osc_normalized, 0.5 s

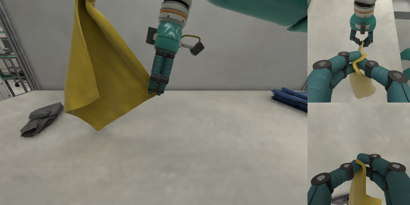R 483 -4 967, 0 23 -97, -100 0 0, 0, tips 0 -4 142, 12 6 144, -12 7 145. L 491 131 1163, 2 -67 -74, -100 -1 -2, 0, tips 0 6 142, 12 -4 144, -12 -8 145. Base. Head 0 25. Camera 200 0 1058, 91 0 -42, 0 -100 0

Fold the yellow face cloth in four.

[0.000, -0.013, -0.013, 0.000, 0.000, 0.000, 1.00, 0.000, 0.000, 0.000, 0.000, 0.000, 0.000, 0.000, 0.000, 0.000, 0.000, 0.000, 0.000, 0.000, 0.000, 0.000, 1.00, 0.000, 0.000, 0.000, 0.000, 0.000, 0.000, 0.000, 0.000, 0.000, 0.000, 0.000, 0.000, 0.000, 0.000]
